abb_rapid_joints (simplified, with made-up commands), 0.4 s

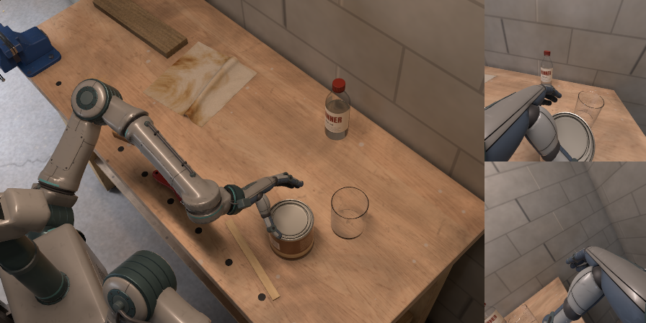R joints 154 -11 -62 126 -99 108 94, 477 -375 251, 59 75 -30, 80 -58 15, 93, tips 15 -10 122, 21 103 119, 4 105 123, -13 105 119, -28 101 98. L joints 124 31 69 118 34 80 -51, 560 -33 137, 44 -56 -70, -79 -61 0, 93, tips 13 21 116, 21 -115 112, 4 -117 116, -13 -117 112, -28 -112 90. Torso joints 720. Camera 264 -585 1253, 20 54 -82, 87 -48 -11
T_ROB_R: MoveAbsJ [153.6,-11.5,-62.2,125.9,-99.3,108.3,93.7], v10, fine, tool0;
T_ROB_R: g_MoveTo 93.1;
T_ROB_R: Set_thumb [14.8,-9.7,122.0];
T_ROB_R: Set_index [21.3,103.4,119.1];
T_ROB_R: Set_middle [3.9,105.1,122.9];
T_ROB_R: Set_ring [-12.6,105.4,119.5];
T_ROB_R: Set_little [-28.4,101.5,98.4];
T_ROB_L: MoveAbsJ [124.0,31.4,69.2,117.9,33.5,80.2,-51.3], v10, fine, tool0;
T_ROB_L: g_MoveTo 93.1;
T_ROB_L: Set_thumb [12.9,20.9,115.8];
T_ROB_L: Set_index [21.2,-114.8,111.8];
T_ROB_L: Set_middle [4.1,-116.9,115.9];
T_ROB_L: Set_ring [-12.7,-117.1,112.2];
T_ROB_L: Set_little [-28.4,-111.6,90.5];
Set_torso [719.5];

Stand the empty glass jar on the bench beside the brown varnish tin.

T_ROB_L: MoveAbsJ [124.4,31.3,69.7,116.5,34.7,79.7,-52.5], v30, fine, tool0;
T_ROB_L: Set_thumb [14.1,21.1,115.9];
T_ROB_L: Set_index [21.3,-114.5,112.0];
T_ROB_L: Set_middle [3.8,-117.4,115.5];
T_ROB_L: Set_ring [-12.7,-117.0,112.1];
T_ROB_L: Set_little [-28.4,-111.6,91.5];
